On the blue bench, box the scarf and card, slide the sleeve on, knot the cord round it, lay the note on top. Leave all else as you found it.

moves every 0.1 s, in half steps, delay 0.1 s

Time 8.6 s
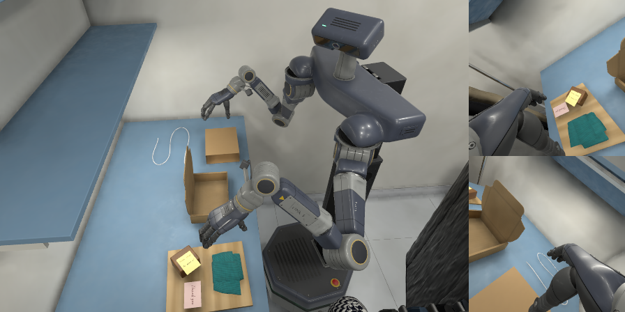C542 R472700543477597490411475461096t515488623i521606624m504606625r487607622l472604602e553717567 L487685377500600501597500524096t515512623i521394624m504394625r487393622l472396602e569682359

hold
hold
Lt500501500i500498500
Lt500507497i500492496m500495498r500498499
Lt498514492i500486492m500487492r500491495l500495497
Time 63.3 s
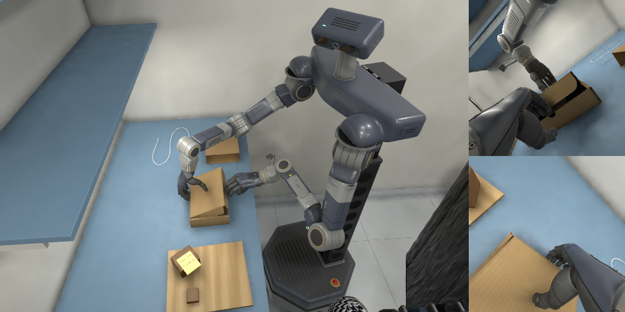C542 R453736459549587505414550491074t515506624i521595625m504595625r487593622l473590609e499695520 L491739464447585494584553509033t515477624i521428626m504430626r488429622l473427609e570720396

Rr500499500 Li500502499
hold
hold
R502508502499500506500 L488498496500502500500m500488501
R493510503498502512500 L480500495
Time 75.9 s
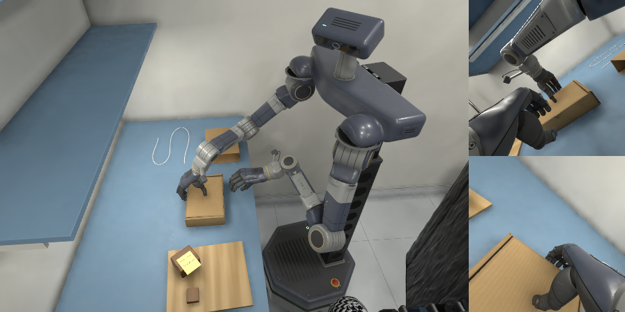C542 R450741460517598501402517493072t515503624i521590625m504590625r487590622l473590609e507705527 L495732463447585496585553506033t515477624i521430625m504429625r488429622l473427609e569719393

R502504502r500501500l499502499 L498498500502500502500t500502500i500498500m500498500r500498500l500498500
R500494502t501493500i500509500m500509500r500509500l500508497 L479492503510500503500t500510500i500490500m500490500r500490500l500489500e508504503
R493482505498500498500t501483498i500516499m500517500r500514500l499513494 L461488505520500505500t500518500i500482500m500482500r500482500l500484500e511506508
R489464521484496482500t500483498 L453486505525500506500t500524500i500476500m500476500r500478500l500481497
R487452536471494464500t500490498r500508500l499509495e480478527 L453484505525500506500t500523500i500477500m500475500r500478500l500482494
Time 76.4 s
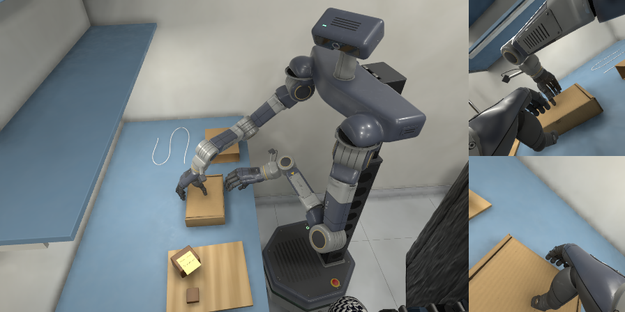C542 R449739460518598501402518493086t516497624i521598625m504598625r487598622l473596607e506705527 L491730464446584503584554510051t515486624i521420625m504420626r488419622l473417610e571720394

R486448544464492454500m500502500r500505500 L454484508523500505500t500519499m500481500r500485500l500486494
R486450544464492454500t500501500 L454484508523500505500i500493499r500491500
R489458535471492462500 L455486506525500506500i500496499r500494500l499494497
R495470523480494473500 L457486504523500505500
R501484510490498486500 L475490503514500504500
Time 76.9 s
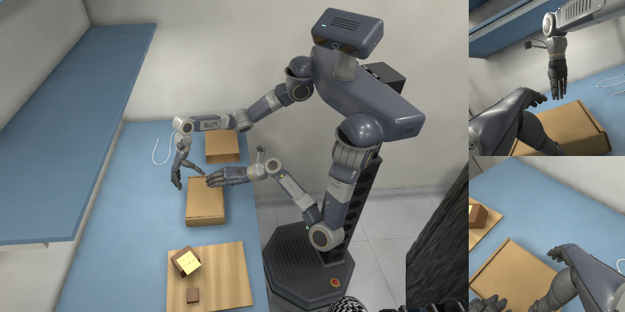C542 R446726470554581476416549476096t516488623i521606624m504606625r487607622l473601604e500698532 L477726466442579522581553523096t515512623i521398625m504394626r488395622l473398603e571721398

R502494502 L496496501506500503500
hold
hold
hold
hold
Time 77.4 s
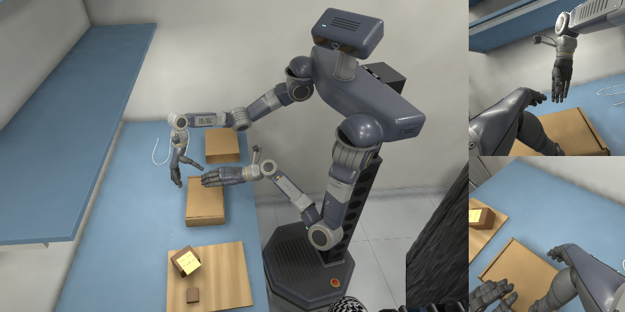C542 R446724471559576473420553473096t515488623i521606624m504606625r487607622l473601604e499697533 L473725467441576527580553527096t515512623i521395625m504394626r488393622l472395602e571722399

R502500500
hold
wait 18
R504514501 L500516500
R504530501 L500534500
R506544501 L500550498e510502499
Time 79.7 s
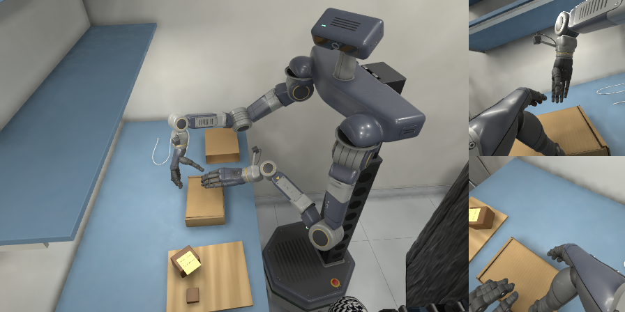C542 R446727471559576473420553473096t515488623i521606624m504606625r487607622l472602603e500697533 L473728467441576527580553527096t515512623i521395625m504394626r488393622l472395602e571722399

R508550501 L496556497e508500499
R512544502 L490540499
R516528500 L484520500
R520512501 L484506500
R520502501 L488498500
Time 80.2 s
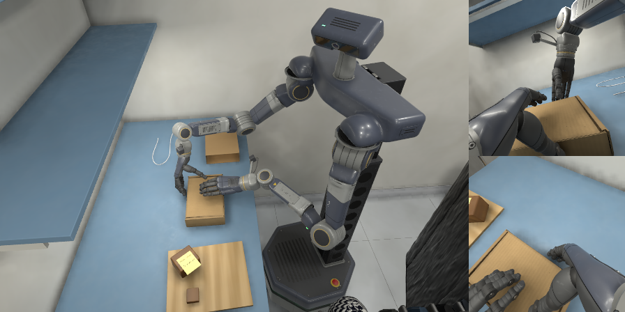C542 R449737471559576473420553473096t515488623i521606624m504606625r487607622l472602603e504702533 L470738467441576527580553527096t515513623i521395625m504394626r488393622l472395602e573723400

R514496500 L494494499
R510496499 L498492498t500497501
Lt501495502
R506498501i500498501m500497501r501499500 Lt501493503
Ri500497501m500496501 Lt501492503
Lt501491503
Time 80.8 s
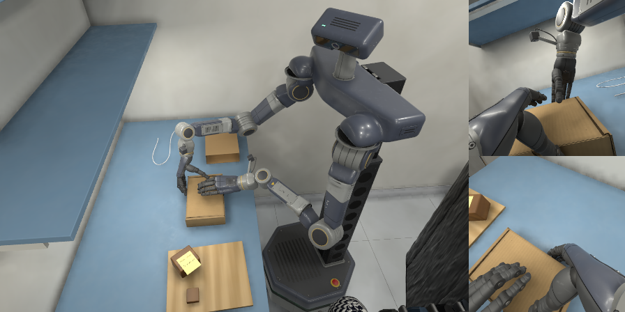C542 R451737472559576473419553473096t515488623i521608623m504609625r487608622l472603603e506704534 L469737467441576527581553527096t515517621i521395625m504394626r488393622l472395602e571722400

Ri500496501m500495501r500498500 Lt501490503
hold
R509500505m500494501 L504498503t501489504
R516500514500502498500i500496501 L508498511500500502500
R524500528 L517496525500502502500t501488504
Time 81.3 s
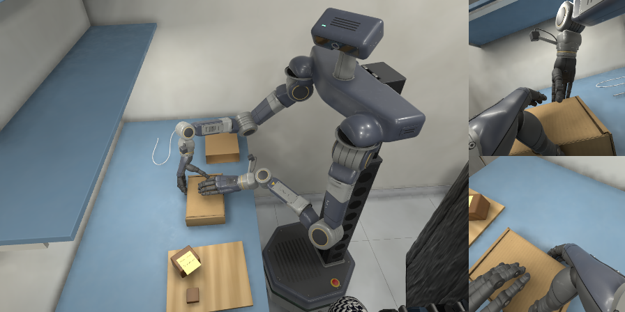C542 R451737473558577473419552474096t515488623i521607623m504608625r488607621l472603603e506705534 L469737468441576527581553526096t515516622i521395625m504394626r488393622l472395602e571722400

R531498539500502498500i500495501 L523498536500504502500t501487504
R534500545500504498500i500493502m500494501 L525498540500504502500t501487504
R534500545500504498500i500491503m500493502 L525498540500502502500t501487504
R534500543i500488504 L523498540500502502500
R534500543501502496500i500488504 L523498538500504502500t501487504e492502515
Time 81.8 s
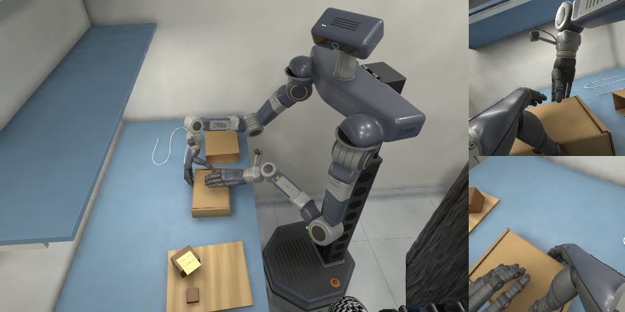C542 R458737484556577470417552477096t515488623i521606624m504607625r488607621l472603603e514710540 L476737479442576530582553523096t515514622i521395625m504394626r488393622l472395602e572724405

R534500543501504496500i500487503 L523500536500504502500t500486504
R534502543501504496500r500501500e531516523 L523498538500502502500t500485504
R536500544499502496500 L521498537500502502500
R536500544499502496500i499489502 L521498537500504502500t500484504
R531502537m499496500 L518498531
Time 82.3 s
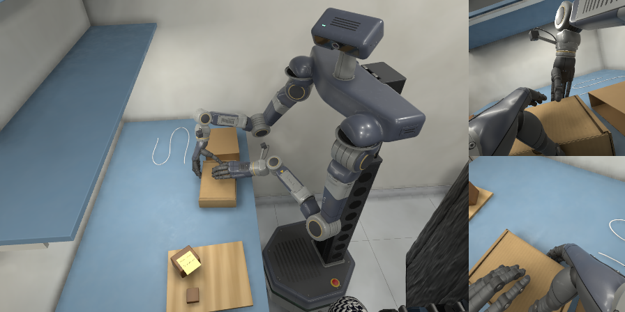C542 R465737496555577467417552481096t515488623i521603625m504605626r488607621l472603603e523715546 L483738490445577532583552519096t515515622i521395625m504394626r488393622l472395602e571725410

R527502526501500496500 L513498522499500504500t500483505
R520500513 L505496509
R514500504m500497500 L498496500
Ri500489503m500498501 Lt501483505
hold
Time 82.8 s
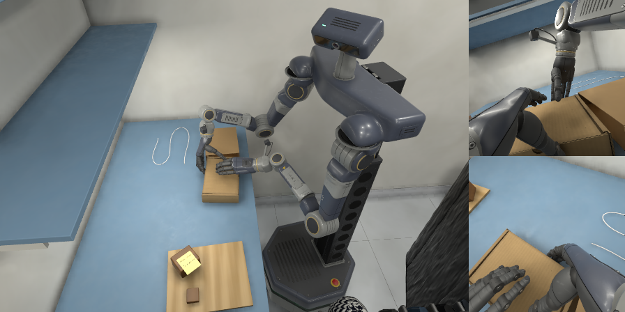C542 R468737501555577466416552482096t516488623i520603625m503605625r488607621l472603603e528718548 L486737495445577533583552518096t515514622i521395625m504394626r488393622l472395602e570726412

Rm501498501 Lt501483505
hold
Lt500483504
Rm500497500
hold
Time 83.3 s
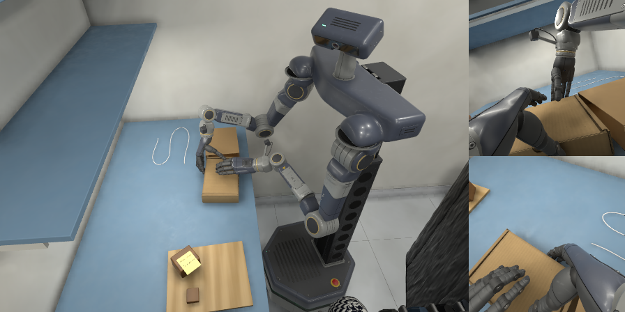C542 R468737501555577467416552482096t516488623i521604625m504606626r488607621l472603603e527718548 L486738495445577533583552518096t516512623i521395625m504394626r488393622l472395602e570726412

Ri500487503
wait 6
Lt499484504
hold
hold
Rm500497501
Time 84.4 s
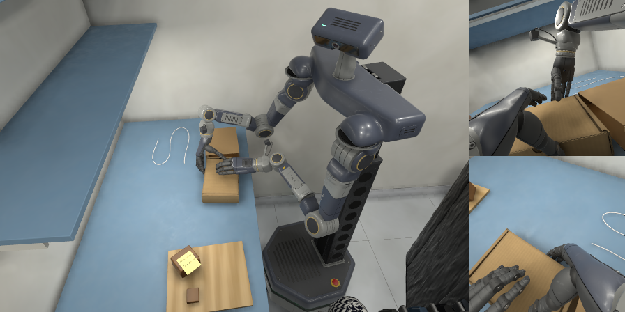C542 R468737501555577467416552482096t516488623i521604625m504606625r488607621l472603603e527718548 L486738495445577533583552518096t515512623i521395625m504394626r488393622l472395602e570726412

hold
Ri499488503
hold
Lt501483504
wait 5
Rm500496500 Lt501484503
hold
hold
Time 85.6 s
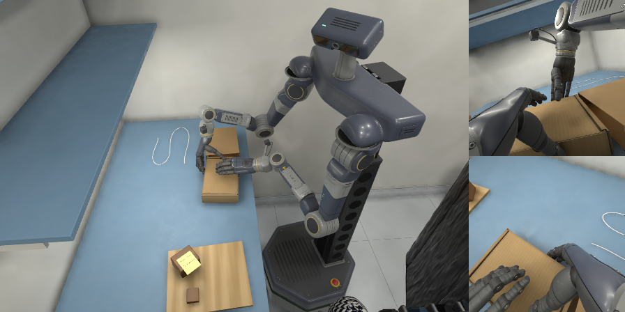C542 R468737501555577467416552482096t516488623i521604625m504607625r488607621l472603603e527718548 L486738495445577533583552518096t515512623i521395625m504394626r488393622l472395602e570726412

hold
Lt500485504
hold
hold
hold
hold
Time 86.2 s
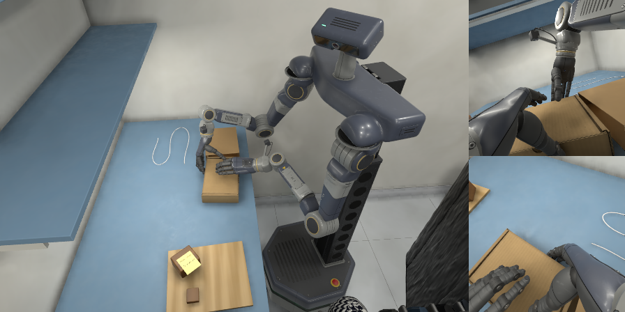C542 R468737501555577466416552482096t516488623i521604625m504606625r488607621l472603603e527718548 L486738495445577533583552518096t515513623i521395625m504394626r488393622l472395602e570726412

Rm500496501
hold
Ri500487503
hold
hold
Lt501483504
hold
Lt501483503
Rm500497501
Lt500484503
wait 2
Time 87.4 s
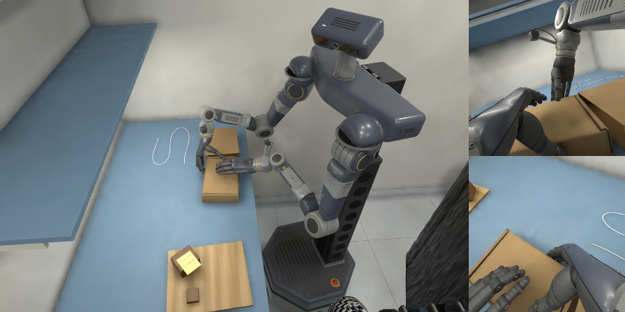C542 R468737501555577467416552482096t516488623i521604625m504606626r488607621l472603603e527718548 L486738495445577533583552518096t515512623i521395625m504394626r488393622l472395602e570726412

Lt500484504
hold
hold
hold
Lt500483504
hold
hold
hold
hold
Rm500497500
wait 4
Lt499483504
Rm499498500
hold
hold
Ri499488503 Lt500483504
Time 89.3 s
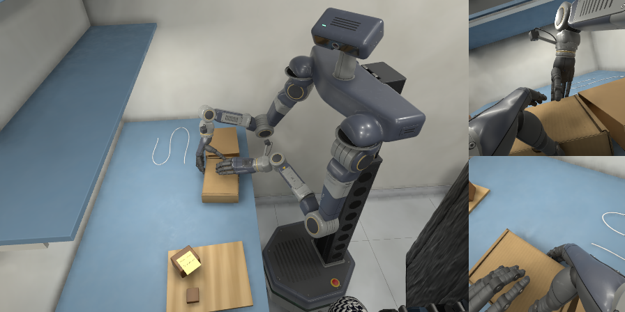C542 R468737501555577466416552482096t516488623i521604625m504606625r488607621l472603603e527718548 L486738495445577533583552518096t514512623i521395625m504394626r488393622l472395602e570726412

hold
Rm500497501
Lt501483504
Ri500487503m501497501
hold
hold
hold
hold
Rm500496501
Lt501484504
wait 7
Lt501484503
hold
Lt501484503
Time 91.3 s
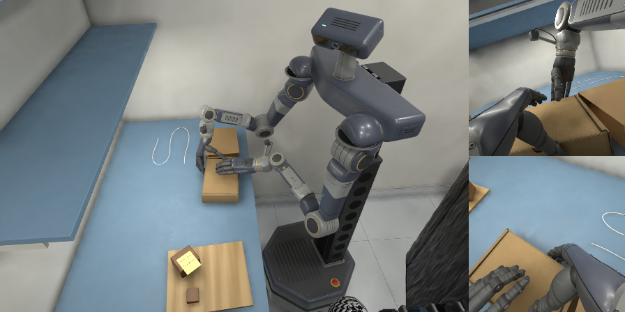C542 R468737501555577467416552482096t516488623i521604625m504606625r488607621l472603603e527718548 L486738495445577533583552518096t515512623i521395625m504394626r488393622l472395602e570726412

hold
hold
hold
R510502501 L494498499500500502500
R509504509501500496500 L491498505500502502500t501484504
R504504515501502496500 L484498510
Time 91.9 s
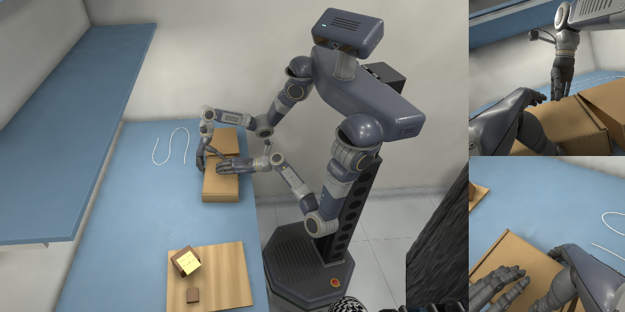C542 R468737502555577467416552482096t516488623i521604625m504606625r488607621l472603603e527718548 L486738496446577534584552517096t515512623i521395625m504394626r488393622l472395602e570726412

R500504516 L480498513499500504500
R499502518 L483498518499498504500t500483504
R501502520500496498500 L489498521499494504500
R507502521501492496500 L495496522501492504500
R513502522501490496500 L501496522501490504500t500483504
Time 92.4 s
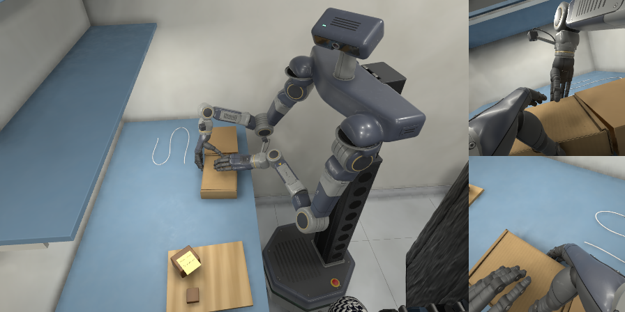C542 R465737507554577466416551483096t516488623i521604625m504606625r488607621l472603603e527717549 L484738502445577533584552517096t515512623i521395625m504394626r488393622l472395602e562724415

R515500524501490496500 L501498522499490504500
R515500524501490496500m499497500 L499498524499490504500
R513502524501492496500 L497496524500492502500t500484504
R511502522501494496500 L497496522500494502500
R510502518 L495496518499494504500
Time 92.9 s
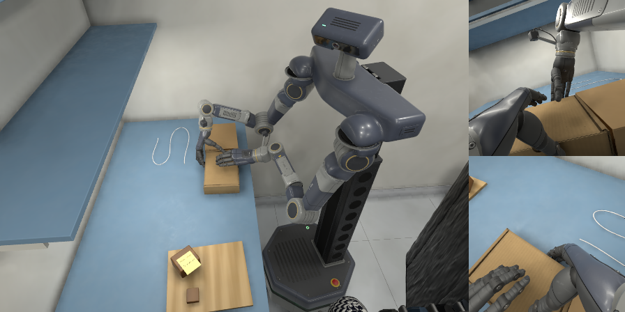C542 R467737514556577470417552477096t516488623i521604625m504606625r488607621l472603603e528717551 L485738509444577530583552522096t515512623i521395625m504394626r488393622l472395602e554722423

R510500514501496496500 L494496511
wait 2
Rm500497501
hold
Lt500485503
hold
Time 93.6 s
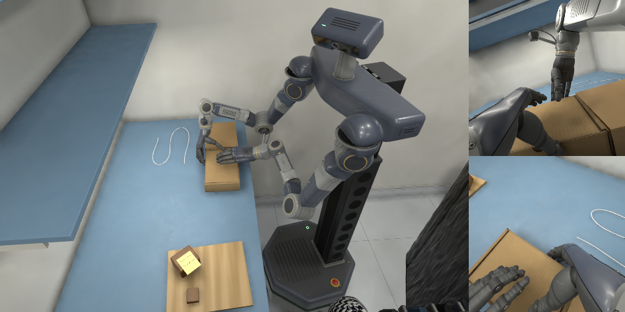C542 R467737517557577471418552476096t516488623i521604625m504606625r488607621l472603603e528716552 L486738512443577529582552523096t515511623i521395625m504394626r488393622l472395602e552720426

hold
Rm501497500 Lt500485503
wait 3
Lt500486504
hold
R508502499m500498501 L495496495
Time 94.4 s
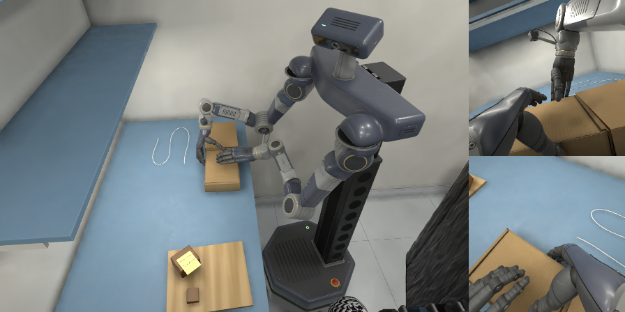C542 R467737517557577471418552476096t516488623i521604625m504606625r488607621l472603603e528716552 L486738512443577529582552523096t515512623i521395625m504394626r488393622l472395602e552720426

R504502499 L501498496
R498498498 L507496495
R488494496 L515490496
R484482498i500490502m500501500 L517478494502498502500
R492456499 L512454490504500499500t500494501
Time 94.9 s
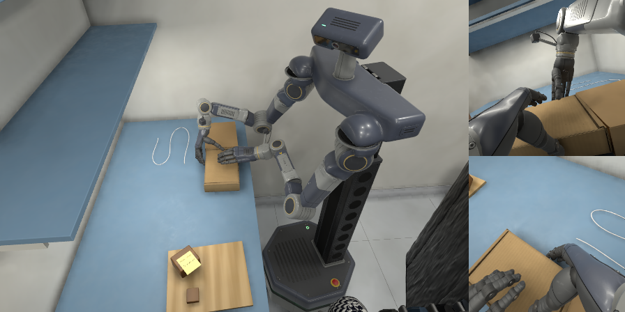C542 R465737517558576471418553476096t516488623i521599626m504604626r488607621l472603603e526715552 L487737512442576529582553524096t515506625i521395625m504394626r488393622l472395602e553721426

R501436504502500502500m500502499e478478515 L500442474507504493500t500499500e499498478
R510440526506502513500i500505499 L490466442512510484500t500506499e549518452
R519458551513504524500i500512497 L486498415520514475500t500511498e614538450
R527478566518504533500i500513497 L484510403526516471500t500510498e641538478
R531494577521504537500 L484512403526516471500t500507498e621522503
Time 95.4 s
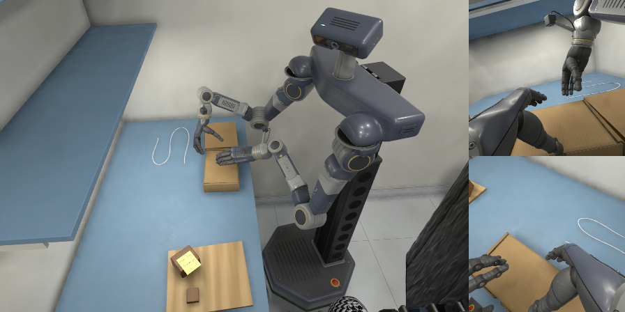C542 R465724523550583475414546480096t516488623i521597626m504606625r488607621l472603603e525713557 L487729501455580540589539523096t515505625i521395625m504394626r488393622l472395602e565725418

R529502581521504537500 L481514404526514473500e579508513
R527502579519504537500 L479514408524514475500
R528504577519504537500 L479520408524516473500
R528506575521506537500 L484526415524516475500
R524518560518504531500 L492540442516510484500
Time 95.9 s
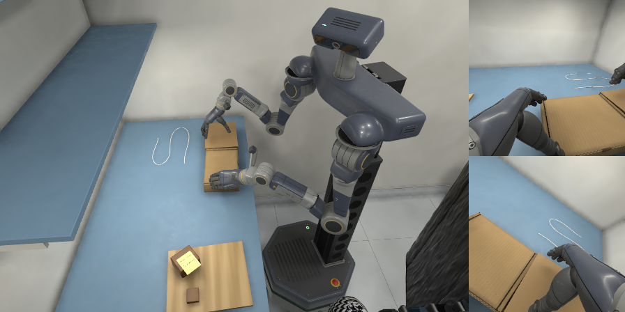C542 R471725546515598490402514490096t515488623i521606624m504606625r488607621l472603603e546722554 L482733476483575564598509516096t515512623i521395625m504393626r488393622l472395602e584728419

R518528543511502520500 L500552474507506491500
R511530524507502511500 L501548492
R503526507 L502534500
R502516500 L502518500
R502504498
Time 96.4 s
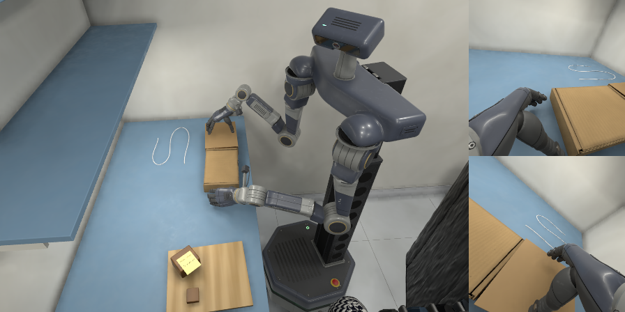C542 R474732556498600500400498493096t515488623i521606624m504606625r488607621l472603603e558727540 L481745468493571570599500510096t515512623i521395625m504393626r488393622l472395602e585728419

hold
hold
hold
hold
hold
R502498498
hold
R502498498
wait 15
R501508510
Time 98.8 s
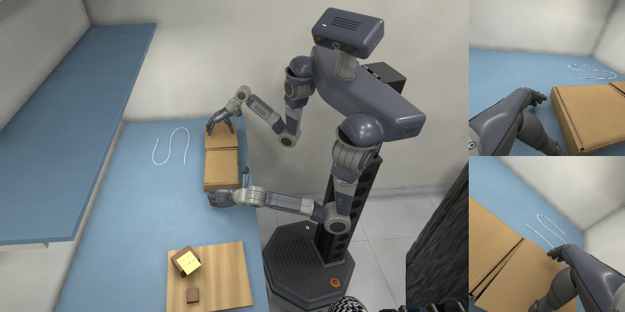C542 R474732556498600500400498493096t515488623i521606624m504606625r488607621l472603603e559727540 L481745468493571570599500511096t515512623i521395625m504393626r488393622l472395602e585728419

R499518520 L502498502
R500520514 L501498508
R501516504 L502500516
R502510500 L500500530
R502506500 L498498544
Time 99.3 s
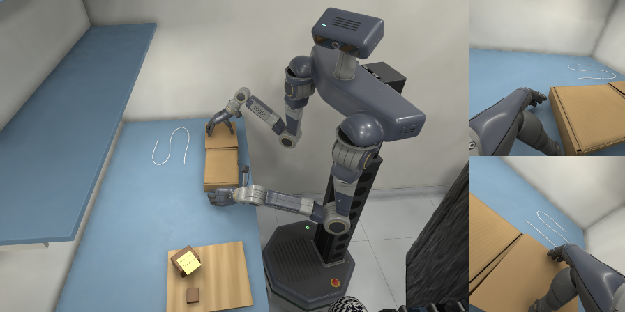C542 R474736559498600500400498493096t515488623i521606624m504606625r488607621l472603603e559728539 L480745470493571570599500511096t515512623i521395625m504393626r488393622l472395602e585728419

L498500556
Rm499500501 L497500562
L495498562
L495500562
L497500562t502499501
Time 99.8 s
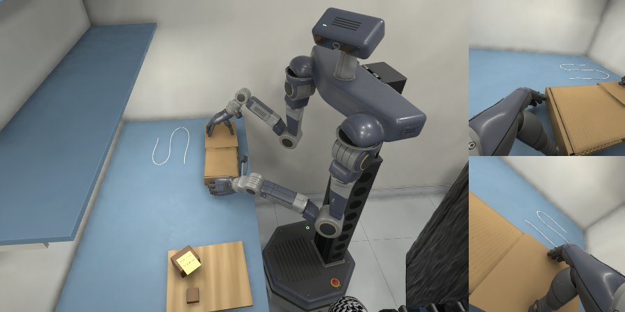C542 R474737559497600500400497493096t515488623i521606624m504606625r488607621l472603603e560728538 L479745485493571570599500510096t514513623i521395625m504393626r488393622l472395602e577727415

Rt499500500 L497498562
L497498564
Rt500500499 L497498564
L495498562
Rt500501500 L495500562e453486516
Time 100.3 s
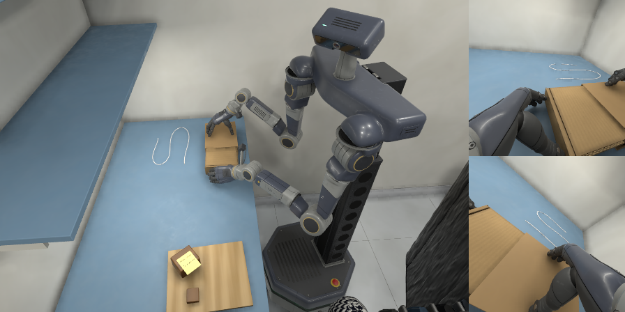C542 R474737559497600500400497493096t515488623i521606624m504606625r488607621l472603603e560728538 L478745502493571570599500510096t515513623i521395625m504393626r488393622l472395602e565725416

Rt500504501 L497500562t501498501e455484520
Rt500502502 L498498560e460486527
L497498552e466488525
L498500542e473488522
Rt500501500 L498500528t500499500
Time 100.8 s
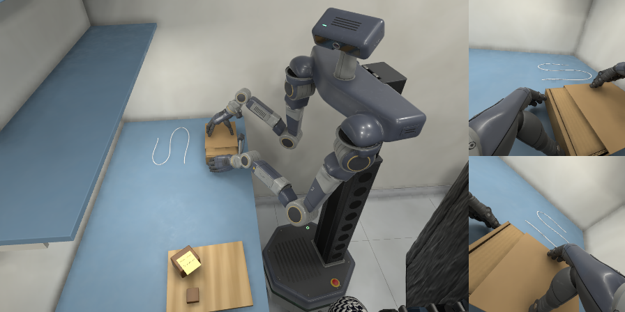C542 R474737559497600500400497493096t515489623i521606624m504606625r488607621l472603603e560728538 L477746519493571570599500510096t516512623i521395625m504393626r488393622l472395602e553721422

L500498516
Rt500500499m499500500 L501498508
Lt500501500
hold
Rt500501500 Lt500501500
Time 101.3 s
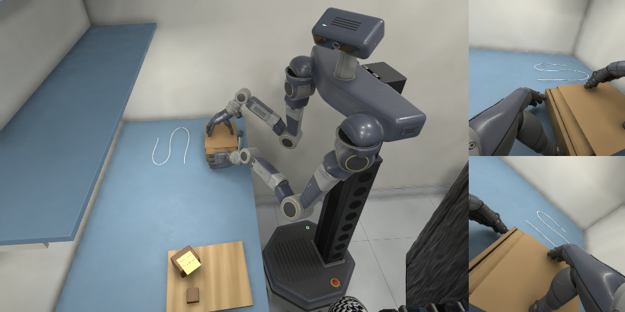C542 R474737559497600500400497493096t515489623i521606624m504606625r488607621l472603603e560728538 L476745524493571570599500511096t515511623i521395625m504393626r488393622l472395602e550719425

Rt500503501
Rt500504501 Li500498499
R502494498 L505490482
R502480498 L506478460
R502468498t500500501 L505460448
R504462499t500497500m501500500 L506444446i500497499
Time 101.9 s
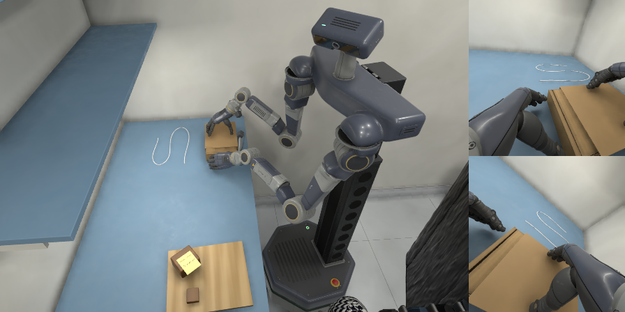C542 R474735559498600500400498493096t515492623i521606624m503606625r488607621l472603603e559728539 L477743520493571570599500511096t515512623i521397625m504393626r488393622l472395602e552720423

R504462499t500496500 L508436447
R502464498 L507436449
R502476498 L505456464
L502482484
hold
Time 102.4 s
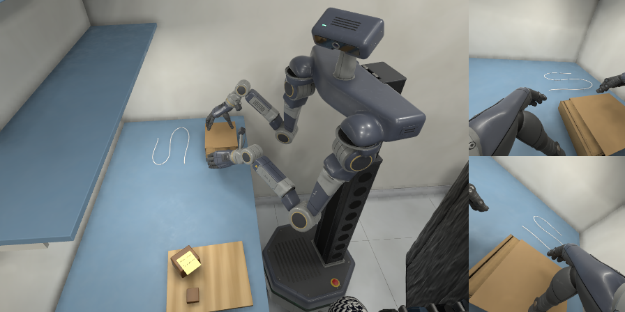C542 R474726559498600500400498493096t515488623i521606624m504606625r488607621l472603603e555726546 L478728506493571570599500511096t515512623i521395625m504393626r488393622l472395602e556722417

hold
R501514504 L503514510e496498499
R503528510 L501532522e495498503
R502534512 L499550534e496500512
R502532512 L500562542e495500520
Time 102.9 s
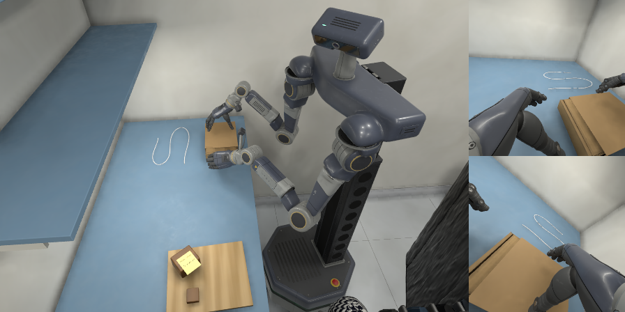C542 R474729560498600500400498493096t515488623i521606624m504606625r488607621l472603603e556726544 L478732509493571570599500511096t515512623i521395624m504393626r488393622l472395602e555721417

R503526508 L499562546e491498523
R504520503 L499550546e484494524
R502514500 L501526536
R502510498 L501506524
R503506496 L500498512
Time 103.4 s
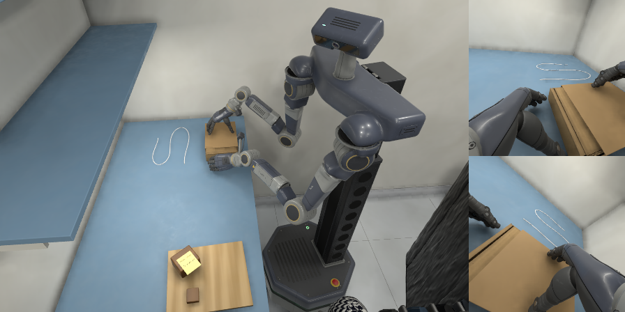C542 R474736562498600500400498493096t515488623i521606624m504606625r488607621l472603603e559727540 L477746521493571570599500510096t515512623i521395624m504393626r488393622l472395602e552720423

hold
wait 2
R502504498 L502498498
L502498500
L501498508
L500498516
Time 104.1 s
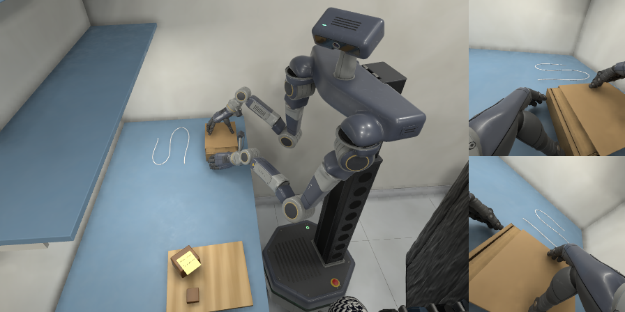C542 R474737562497600500400497493096t515488623i521606624m504606625r488607621l472603603e559727539 L477746522493571570599500511096t515512623i521395624m504393626r488393622l472395602e551720424

L499500518
L501500520
L501500520
L501500520
hold
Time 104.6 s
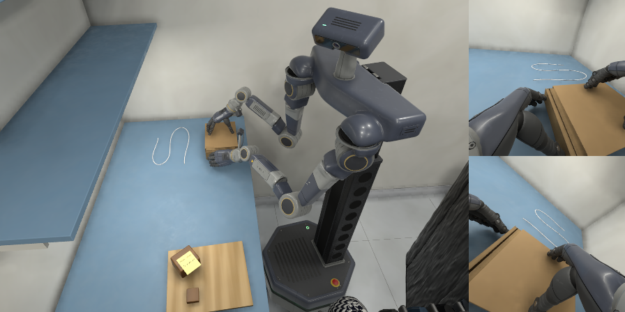C542 R474737562497600500400497493096t515488623i521606624m504606625r488607621l472603603e559727539 L476746528493571570599500511096t515512623i521395624m504393626r488393622l472395602e548718428

L502498502
Li500498499
hold
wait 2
L502496484
R503504496 L503492466i501496499
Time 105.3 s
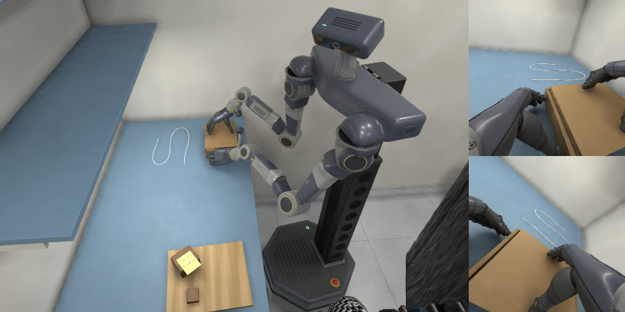C542 R474737562497600500400497493096t515488623i521606624m504606625r488607621l472603603e559727539 L476746529493571570599500511096t515512623i521396625m504393626r488393622l472395602e547718429

R504504486m499500501 L506486446i500497499
R503504476t499500499 L508480432i500498499
R506504460t501499499 L508470426e534514456
R507504450 L508462426e532512462
R506504446t504499500m502498501 L506460426e533510468
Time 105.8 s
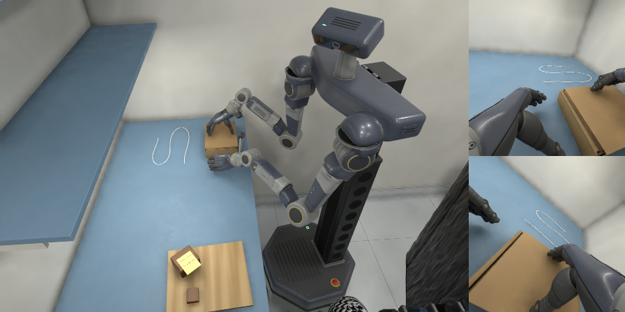C542 R474737558497600500400497493096t513487622i521606624m502608625r488607621l472603603e560728536 L477741514492571570599500511096t515512623i521394624m504393626r488393622l472395602e555722420

R506504446 L506460428e532508474
R506504446m503497500 L506460430e531508478
R507504449t501501500m503496500 L508462432e529506482
R506504456t500502500 L506468444e520504485
R505502466m502496501 L506478460
